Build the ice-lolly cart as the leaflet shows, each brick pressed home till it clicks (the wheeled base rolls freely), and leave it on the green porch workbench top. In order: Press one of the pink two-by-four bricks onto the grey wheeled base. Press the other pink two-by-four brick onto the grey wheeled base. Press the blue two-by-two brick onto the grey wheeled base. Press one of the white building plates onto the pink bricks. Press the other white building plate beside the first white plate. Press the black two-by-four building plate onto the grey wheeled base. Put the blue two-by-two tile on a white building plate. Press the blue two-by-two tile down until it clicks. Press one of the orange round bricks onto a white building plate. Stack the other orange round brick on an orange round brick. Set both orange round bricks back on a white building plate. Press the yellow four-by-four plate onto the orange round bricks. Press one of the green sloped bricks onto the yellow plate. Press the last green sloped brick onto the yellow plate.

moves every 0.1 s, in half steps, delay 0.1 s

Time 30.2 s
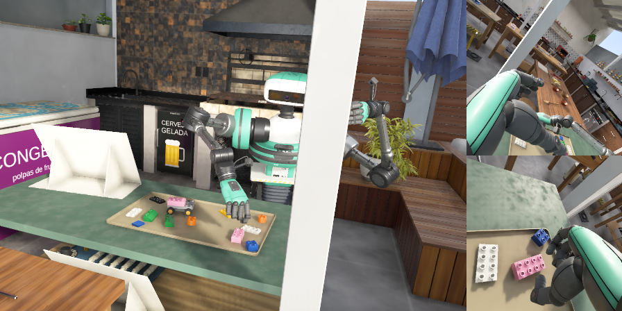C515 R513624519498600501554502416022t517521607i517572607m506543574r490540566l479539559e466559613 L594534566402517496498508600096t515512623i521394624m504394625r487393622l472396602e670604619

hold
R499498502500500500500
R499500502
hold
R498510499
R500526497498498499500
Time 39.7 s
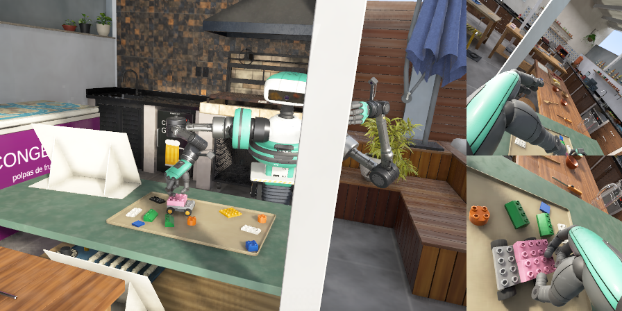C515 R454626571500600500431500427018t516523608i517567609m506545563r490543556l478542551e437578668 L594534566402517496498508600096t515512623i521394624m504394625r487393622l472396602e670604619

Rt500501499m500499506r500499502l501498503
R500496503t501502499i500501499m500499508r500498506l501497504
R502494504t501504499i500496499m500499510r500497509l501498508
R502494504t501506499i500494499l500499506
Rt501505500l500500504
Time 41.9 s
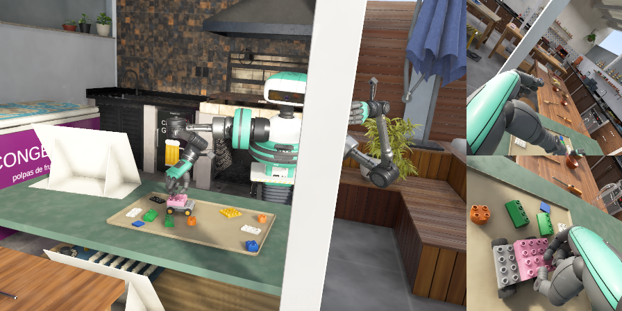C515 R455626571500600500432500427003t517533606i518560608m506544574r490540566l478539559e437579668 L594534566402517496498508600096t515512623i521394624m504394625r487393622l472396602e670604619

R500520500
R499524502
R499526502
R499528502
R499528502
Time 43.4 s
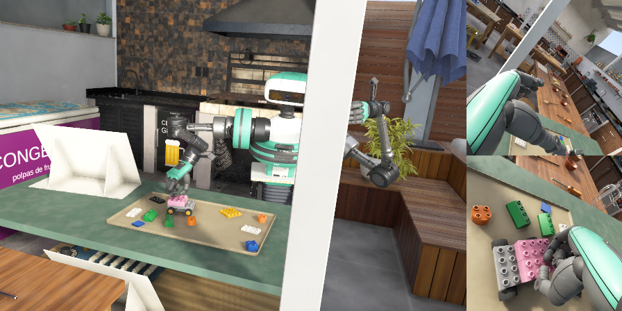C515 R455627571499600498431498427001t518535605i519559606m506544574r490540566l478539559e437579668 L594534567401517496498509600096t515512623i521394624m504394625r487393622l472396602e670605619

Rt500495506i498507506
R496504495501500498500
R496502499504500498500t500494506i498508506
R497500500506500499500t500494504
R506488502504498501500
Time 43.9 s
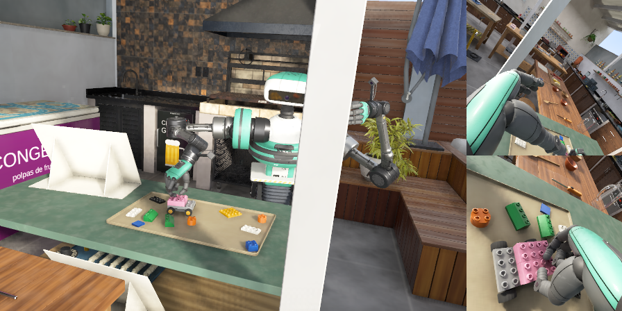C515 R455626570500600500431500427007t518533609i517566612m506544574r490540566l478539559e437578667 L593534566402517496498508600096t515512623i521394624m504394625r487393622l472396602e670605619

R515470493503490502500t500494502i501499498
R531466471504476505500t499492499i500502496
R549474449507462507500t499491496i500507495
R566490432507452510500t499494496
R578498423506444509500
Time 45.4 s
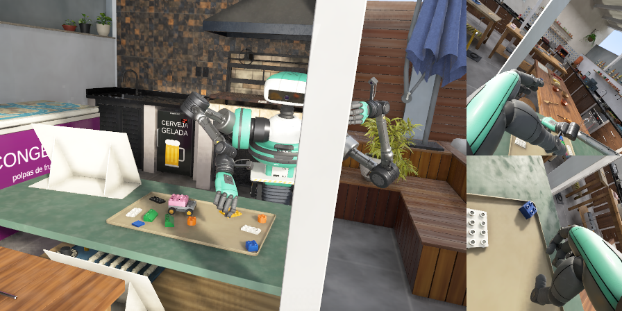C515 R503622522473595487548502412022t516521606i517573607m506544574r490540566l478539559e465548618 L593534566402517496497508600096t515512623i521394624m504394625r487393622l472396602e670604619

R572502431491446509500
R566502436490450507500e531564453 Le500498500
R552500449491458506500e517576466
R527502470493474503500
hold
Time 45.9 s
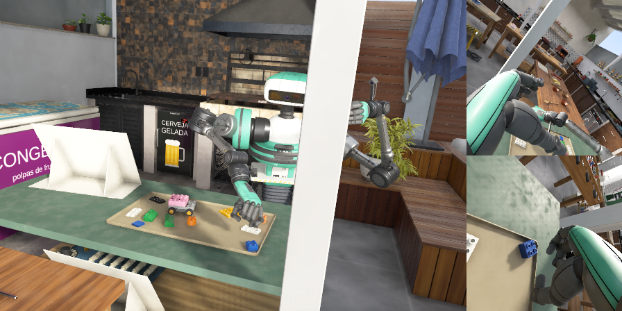C515 R517623507474592472577502436022t516521606i517573607m506544574r490540566l478539559e472562608 L594534566402517496498508600096t515512623i521394624m504394625r487393622l472396602e670604619

hold
hold
hold
hold
R496478502501502498500
R492454504505504496500
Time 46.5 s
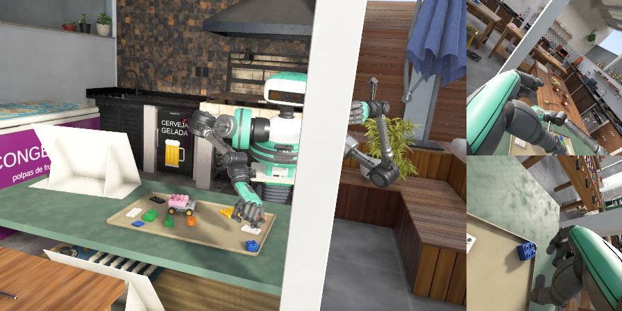C515 R517622507475592471577501437022t516521606i517573607m506544574r490540566l478539559e472562609 L594534566402517496498508600096t515512623i521394624m504394625r487393622l472396602e670604619

R477430511509512491500
R460420518516520484500
R440410526524530478500
R426402531529536469500
R418400535529540464500
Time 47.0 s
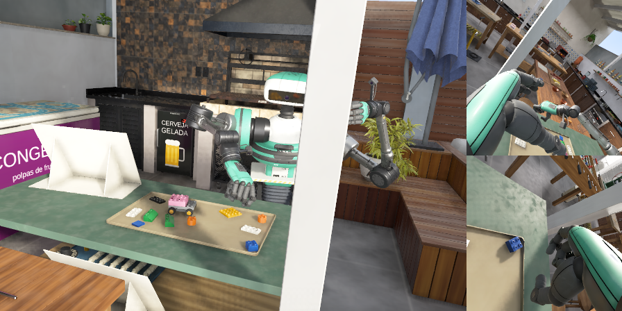C515 R506602513486598489564501423022t516521606i517573607m506544574r490540566l478539559e467555614 L594534566402517496498508600096t515512623i521394624m504394625r487393622l472396602e670604619

R414398537528542461500
R412398540525544459500
R412398540523544458500
R412400540520544455500
R412400543516542454500
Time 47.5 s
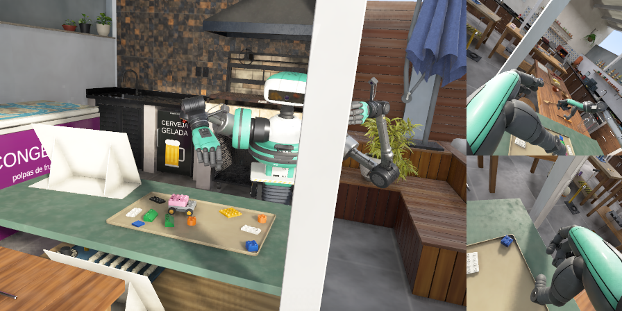C515 R486577523523597508532500405022t516521606i517573607m506544574r490540566l478539559e459550623 L594534566402517496498508600096t515512623i521394624m504394625r487393622l472396602e670604619

R411402545511542454500
R414402544508542454500
R417408544506540455500
R422412543502538457500
R430422539498536462500
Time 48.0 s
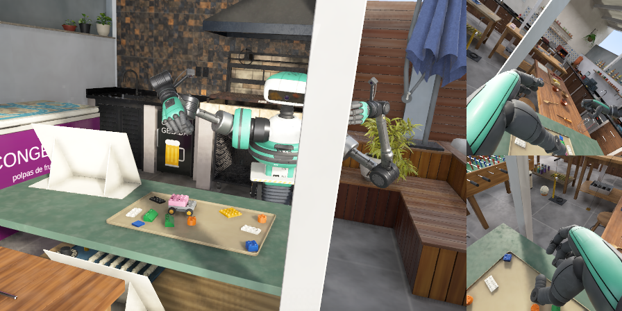C515 R467552534560580498496500400022t516521606i517573607m506544574r490540566l478539559e450549635 L594534566402517496498508600096t515512623i521394624m504394625r487393622l472396602e670604619

R437428536497532466500
R445438532495528469500
R453446528495524472500
R462456522495520476500
R469464519496516482500
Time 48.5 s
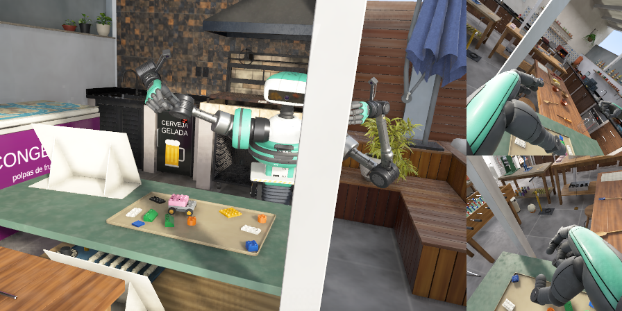C515 R454537541576561478473500404022t516521606i517573607m506544574r490540566l478539559e445551645 L593534566402517496498508600096t515512623i521394624m504394625r487393622l472396602e670604619

R482480512497510490500
R494490505
hold
hold
hold
L501498498
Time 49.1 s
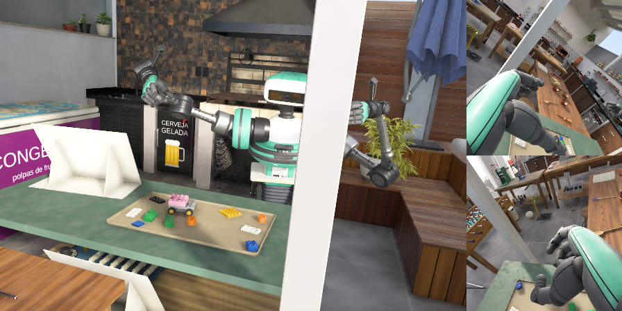C515 R451534542578557474468500405022t516521606i517573607m506544574r490540566l478539559e444551647 L594534566402517496498508600096t515512623i521394624m504394625r487393622l472396602e670604619

L509498484501496496500
L521500461504490488500
L541500433504482481500e521454498
Re497508498 L568500409506474475500e528434498
R500500500 L600498395509466470500e536422509
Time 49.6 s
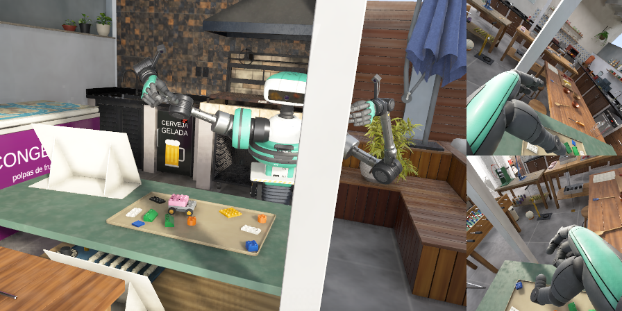C515 R451534542578557474469500405022t516521606i517573607m506544574r490540566l478539559e444551647 L601535553405529486488506599096t515512623i521394624m504394625r487393622l472396602e673596618

L633494394512458469500e537414514
L665490407512452469500e537414524
L687490428513450475500e534428532
L692490453514452481500e530438537
L672494474512460487500e526450539
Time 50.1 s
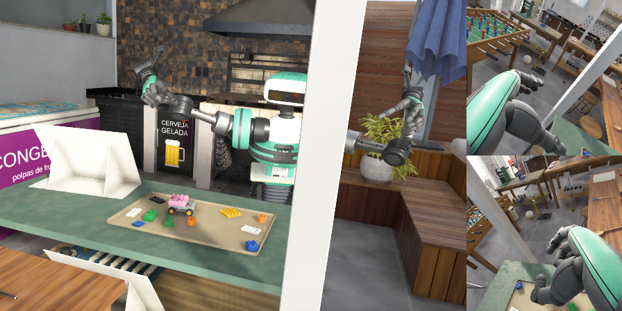C515 R451534542578557474469500405022t516521606i517573607m506544574r490540566l478539559e444552646 L642534531425552459453502588096t515512623i521394624m504394625r487393622l472396602e682577624

L635496491510468490500e519464531
L584498499506480495500e512478521
L536500501e504494508
hold
hold
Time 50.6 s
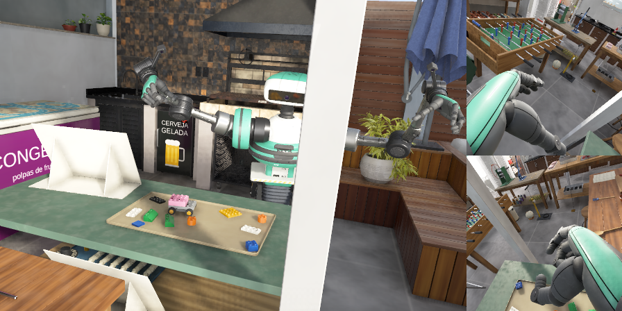C515 R451534542578557474469500405022t516521606i517573607m506544574r490540566l478539559e444552646 L662534530434557452441500581096t515512623i521394624m504394625r487393622l472396602e684572628

hold
hold
B500498498
B500491492
B501481484
L492496501 B501470475
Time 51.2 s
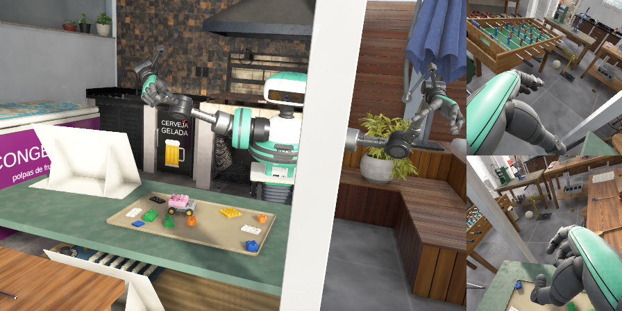C515 R449533544577558473467500406022t516521606i517573607m506544574r490540566l478539559e440552649 L659534529433557452442500581096t515512623i521394624m504394625r487393622l472396602e680573626

B501461467
B501452459
B501446453
B500440449
B500436445
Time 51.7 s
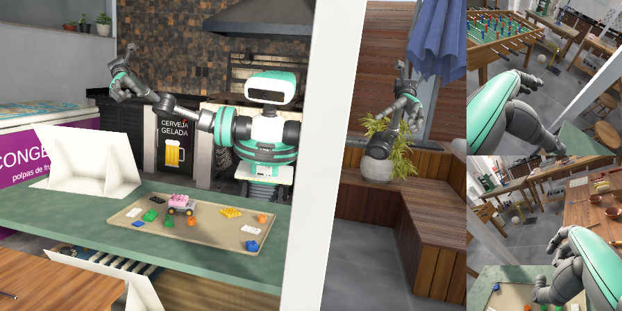C515 R408534562573558463455500411022t516521606i517573607m506544574r490540566l478539559e413552669 L615534519428557462453500588096t515512623i521394624m504394625r487393622l472396602e647573612

B500433443
B500433442
B500434444
B500438446
B500443451
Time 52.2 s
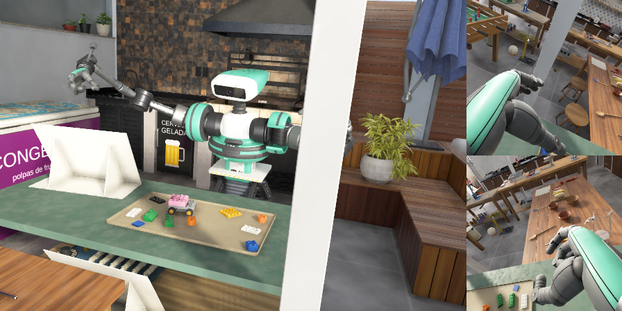C515 R354534599565557450438500421022t516521606i517573607m506544574r490540566l478539559e381552702 L549534516422558477471500596096t515512623i521394624m504394625r487393622l472396602e599572601

B501449456
B501456463
B501466471
B501476480
B501487488
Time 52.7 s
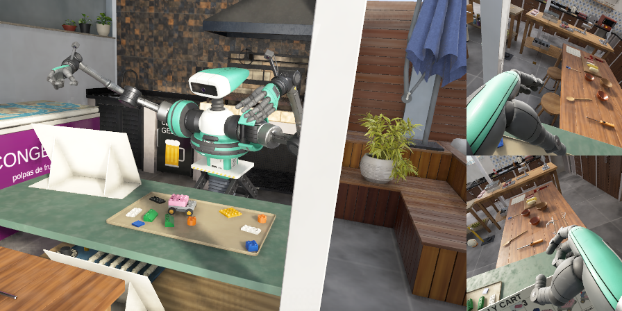C515 R323534630558557441429500430022t516521606i517573607m506544574r490540566l478539559e364552726 L504534522419558487484500599096t515512623i521394624m504394625r487393622l472396602e569573598

hold
hold
hold
hold
hold
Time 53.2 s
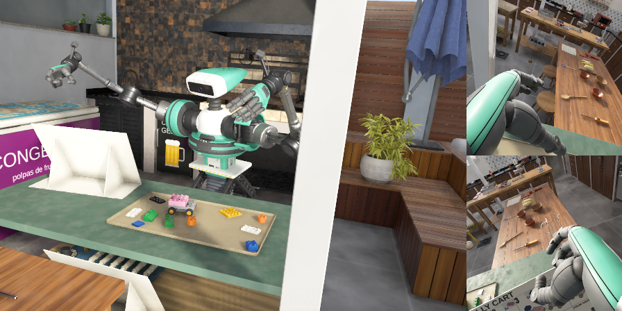C515 R322534632556558441428500431022t516521606i517573607m506544574r490540566l478539559e364552727 L502534522419557488485500599096t515512623i521394624m504394625r487393622l472396602e567573598

hold
hold
hold
hold
hold
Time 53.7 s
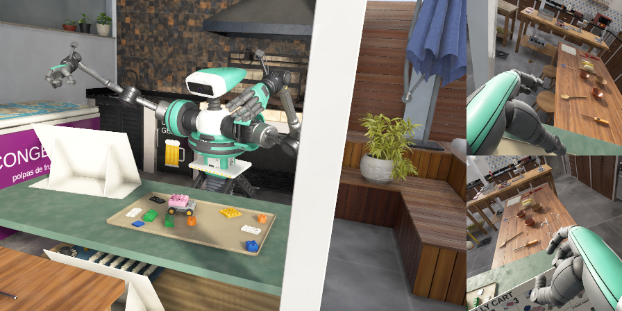C515 R321534632556558441428500431022t516521606i517573607m506544574r490540566l478539559e364552727 L501534522419557488485500599096t515512623i521394624m504394625r487393622l472396602e567573598

R499502502 L499500502
R498514499e502504501 L498512499e487522491
R498532496e500518503 L498532496e475550480
R497552493501500498500e499536502 L496554492503500500500e470572473
R497558493501500498500e496546505 L497558493e472578475
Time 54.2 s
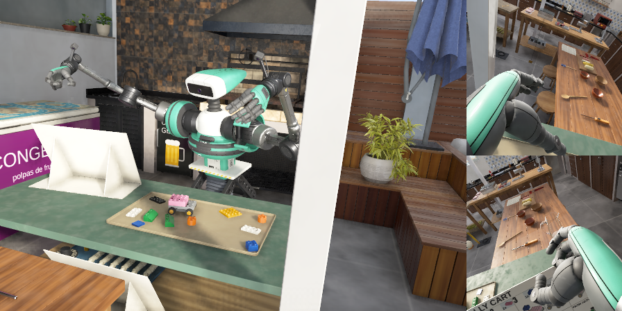C515 R321538632557558441428500431022t516521606i517573607m506544574r490540566l478539559e364555728 L501538522419557488485500599096t515512623i521394624m504394625r487393622l472396602e564581595

R498556499e496548505 L498558499e473578476
R502542504e496546505 L502544504e472572475
R504526508e497542500 L504528508498500499500e468558472
R504506508499500502500e500522500 L506506509497500500500e470534476
R504496505 L504496505
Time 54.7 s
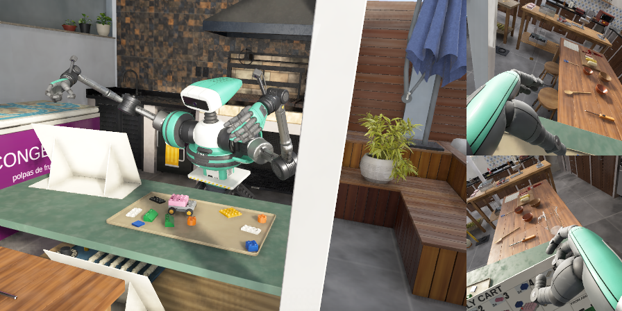C515 R321550632557557441428501431022t516521606i517573607m506544574r490540566l478539559e363566729 L501550522419558488485500599096t515512623i521394624m504394625r487393622l472396602e556597589

hold
hold
hold
R498502499
hold
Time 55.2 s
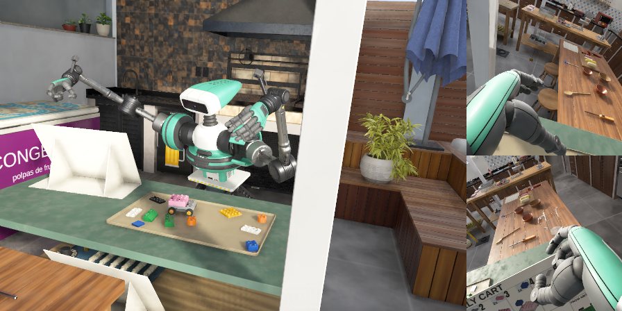C515 R321549632556558441428500431022t516521606i517573607m506544574r490540566l478539559e363566729 L501549523419557488485500599096t515512623i521394624m504394625r487393622l472396602e556597589

Li498500500m500512501r500507501l500501501
Li496500500m500543488r500533498l502518507
Li495500500m501559464r502562474l505549500
Li496500500m502546454r502556453l507563474
Lm502521464r503533451l505546452
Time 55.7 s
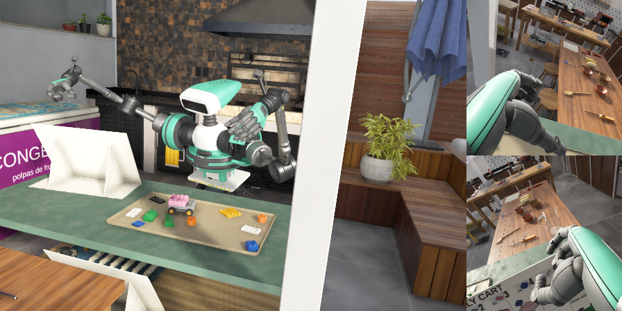C515 R321549632556558441428500431022t516521606i517573607m506544574r490540566l478539559e363565729 L501549522419557488485500599077t515512623i517395624m505446604r487443610l474430608e556597589

Lm501505484r502508471l503518460
Lm501502493l500501479
Lm500501495l501500497
Lr500499496l501499497
Le517492507
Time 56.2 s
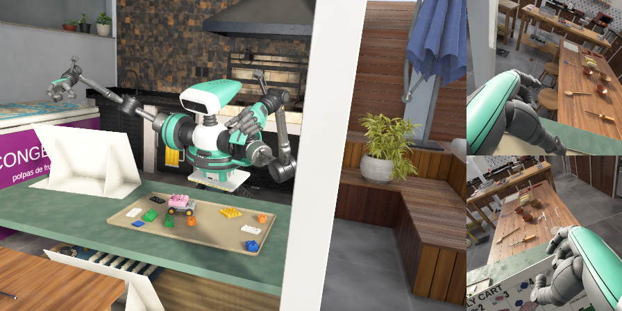C515 R321549632556558441428500431022t516521606i517573607m506544574r490540566l478539559e363566729 L501549522419557488485500599071t515512623i515395624m506457575r490461570l479462562e556597589

Le529484514
Ll500500499
hold
hold
hold
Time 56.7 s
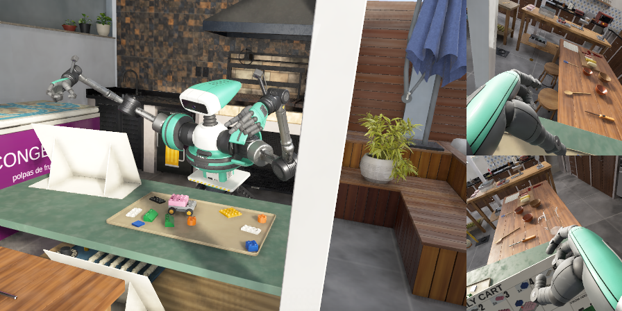C515 R321549632556558441428500431022t516521606i517573607m506544574r490540566l478539559e363566729 L501549522419557488485500599071t515512623i515395624m506457574r490460567l479461560e560595591

R500482500 L507516493500506493500t500496501i500509501
R501470498 L515534486502512487500t500490501i500515501
R504496498 L524552478502518480500t500489501i500516497
R505540496 L529566474502522474500t500488500i500513490
R501560498 L532580469499528470500t500490495i501513483
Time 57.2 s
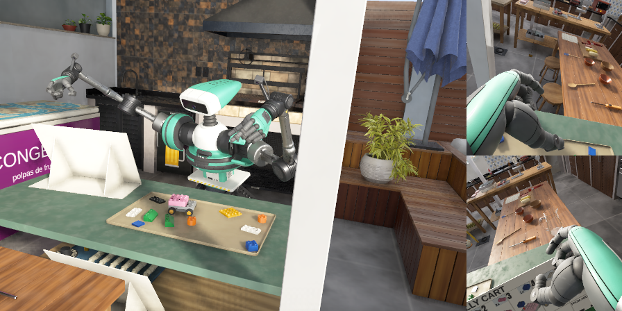C515 R322549632556558441428500431022t516521606i517573607m506544574r490540566l478539559e363566729 L506559519426567498497500600050t515501624i515414621m506457574r490460566l479461560e560596591

R500552500498498499500 L535590466497530466500t500488488i501511486
R500530500 L538598461495532462500t501488483i501509492
L541602460494532461500t501490486i500503498
L539598464492532463500t500494495i500501500e497500498
L536592467490530466500t499494500i501507498m500500499r500500498l500500499e498502499
